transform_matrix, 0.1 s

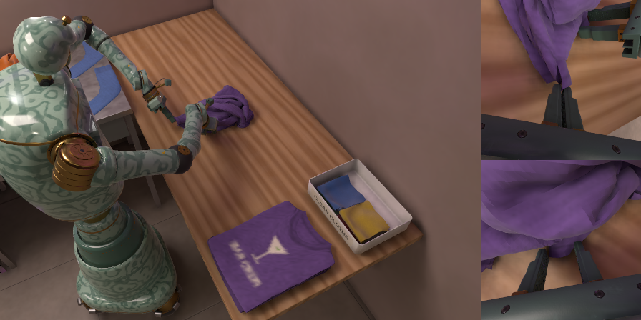R 537 113 819, 31 35 -88, 76 -65 1, 38. L 416 215 851, 36 -49 -79, -33 -86 38, 2. Base. Camera 174 -992 1984, 27 59 -77, 89 -45 -3
right matrix: 0.566 0.763 0.312 0.537 0.677 -0.646 0.353 0.113 0.471 0.012 -0.882 0.819; gripper: 0.038
left matrix: 0.873 -0.335 0.355 0.416 -0.129 -0.860 -0.493 0.215 0.471 0.385 -0.794 0.851; gripper: 0.002
base: 0.000 0.000 0.000

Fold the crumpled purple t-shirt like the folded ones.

right gripper: 0.031
left matrix: 0.873 -0.336 0.355 0.416 -0.129 -0.859 -0.495 0.215 0.471 0.386 -0.793 0.851; gripper: 0.000
